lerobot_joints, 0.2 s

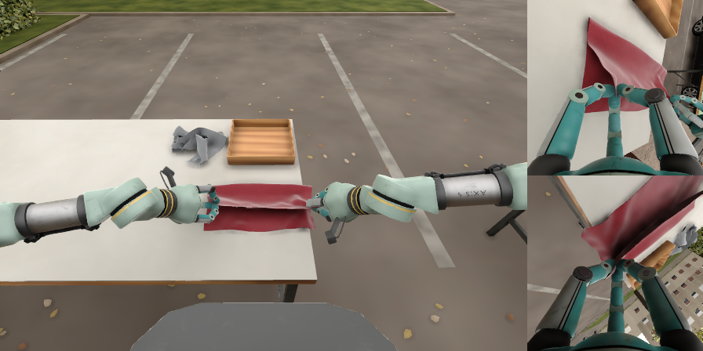R joints 91 48 -118 122 -158 46 -126, 515 -136 876, 52 41 -75, 61 44 66, 0, tips 0 -7 148, 7 5 149, -4 6 148. L joints 67 53 -89 122 -153 52 31, 515 134 876, 53 -47 -70, 56 -42 71, 0, tips 0 10 145, 7 -5 144, -4 -4 144. Torso joints 359. Base. Head 0 45. Camera 107 0 1396, 71 0 -71, 0 -100 0
{"right_j1.pos": 90.8, "right_j2.pos": 48.2, "right_j3.pos": -118.1, "right_j4.pos": 122.1, "right_j5.pos": -157.5, "right_j6.pos": 45.9, "right_j7.pos": -125.8, "right_grip.pos": 0, "right_thumb_x.pos": 0.0, "right_thumb_y.pos": -6.9, "right_thumb_z.pos": 148.3, "right_index_x.pos": 6.6, "right_index_y.pos": 5.4, "right_index_z.pos": 148.5, "right_middle_x.pos": -4.2, "right_middle_y.pos": 6.4, "right_middle_z.pos": 147.9, "left_j1.pos": 67.2, "left_j2.pos": 53.4, "left_j3.pos": -88.8, "left_j4.pos": 121.8, "left_j5.pos": -153.3, "left_j6.pos": 52.2, "left_j7.pos": 31.3, "left_grip.pos": 0, "left_thumb_x.pos": 0.0, "left_thumb_y.pos": 10.3, "left_thumb_z.pos": 145.3, "left_index_x.pos": 6.6, "left_index_y.pos": -4.7, "left_index_z.pos": 144.2, "left_middle_x.pos": -4.2, "left_middle_y.pos": -3.8, "left_middle_z.pos": 143.9, "t1.pos": 359.5, "forward.pos": 0.0, "left.pos": 0.0, "turn_left.pos": 0.0, "pan.pos": 0.1, "tilt.pos": 44.9}

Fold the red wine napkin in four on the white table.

{"right_j1.pos": 87.9, "right_j2.pos": 48.8, "right_j3.pos": -117.0, "right_j4.pos": 123.2, "right_j5.pos": -161.8, "right_j6.pos": 47.7, "right_j7.pos": -125.9, "right_grip.pos": 5, "right_thumb_x.pos": 0.0, "right_thumb_y.pos": 8.1, "right_thumb_z.pos": 140.0, "right_index_x.pos": -11.0, "right_index_y.pos": -6.2, "right_index_z.pos": 136.6, "right_middle_x.pos": 11.9, "right_middle_y.pos": -7.2, "right_middle_z.pos": 136.0, "left_j1.pos": 64.7, "left_j2.pos": 53.6, "left_j3.pos": -88.8, "left_j4.pos": 122.8, "left_j5.pos": -157.5, "left_j6.pos": 52.1, "left_j7.pos": 32.2, "left_grip.pos": 0, "left_thumb_x.pos": 0.0, "left_thumb_y.pos": 2.8, "left_thumb_z.pos": 141.5, "left_index_x.pos": -2.2, "left_index_y.pos": 1.3, "left_index_z.pos": 138.4, "left_middle_x.pos": 3.6, "left_middle_y.pos": 2.2, "left_middle_z.pos": 137.6, "t1.pos": 359.3, "forward.pos": 0.1, "left.pos": -0.2, "turn_left.pos": 0.0, "pan.pos": 0.2, "tilt.pos": 44.9}
